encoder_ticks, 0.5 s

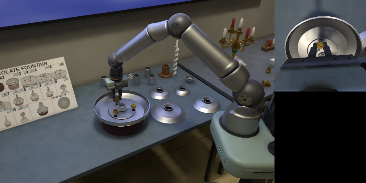R joints 32 50 9 81 -9 49 45, 587 -272 118, 1 0 -100, -91 -41 -1, 23. Torso joints 505. Base. Camera 476 828 874, 0 -84 -54, -100 -1 1
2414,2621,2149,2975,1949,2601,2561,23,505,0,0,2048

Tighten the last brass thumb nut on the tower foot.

2308,2617,1985,2975,2107,2600,3159,12,505,0,0,2048
